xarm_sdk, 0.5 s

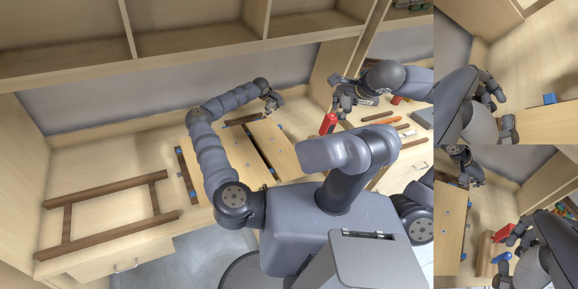R 360 -81 1135, 0 0 -100, 100 0 0, 10, tips 18 29 106, 18 65 108, 6 43 74, -10 40 66, -22 39 59. L 670 53 883, 9 0 -100, -69 72 -7, 9, tips 17 -29 106, 18 -64 108, 7 -43 74, -10 -40 66, -21 -39 59. Base. Camera -271 243 1624, 69 5 -72, 8 -100 1
right.set_servo_cartesian([360.1, -81.2, 1135.0, 179.8, -0.2, 90.0])
right.set_gripper_position(90)
right.move_thumb(17.5, 29.1, 106.3)
right.move_index(17.7, 65.3, 107.8)
right.move_middle(6.2, 43.3, 74.2)
right.move_ring(-9.8, 39.9, 66.1)
right.move_little(-21.7, 39.1, 59.4)
left.set_servo_cartesian([670.2, 52.9, 883.2, -176.2, 3.7, -135.7])
left.set_gripper_position(83)
left.move_thumb(17.4, -29.5, 106.3)
left.move_index(17.8, -64.3, 108.1)
left.move_middle(6.6, -43.5, 74.0)
left.move_ring(-10.0, -40.1, 66.1)
left.move_little(-21.0, -39.1, 59.4)
base.move(0.0, 0.0, 0.0)

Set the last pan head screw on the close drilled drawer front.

right.set_servo_cartesian([360.1, -81.1, 1134.9, 179.9, -0.2, 90.0])
right.set_gripper_position(88)
right.move_thumb(17.5, 29.2, 106.3)
right.move_middle(6.1, 43.3, 74.3)
right.move_ring(-9.9, 39.8, 66.0)
right.move_little(-21.2, 39.0, 59.0)
left.set_servo_cartesian([750.5, 82.0, 821.7, -179.2, 0.4, -110.4])
left.move_thumb(18.1, -29.4, 106.4)
left.move_index(17.8, -64.3, 108.0)
left.move_middle(6.6, -43.6, 73.6)
left.move_ring(-10.1, -40.1, 66.2)
left.move_little(-21.3, -39.2, 58.9)
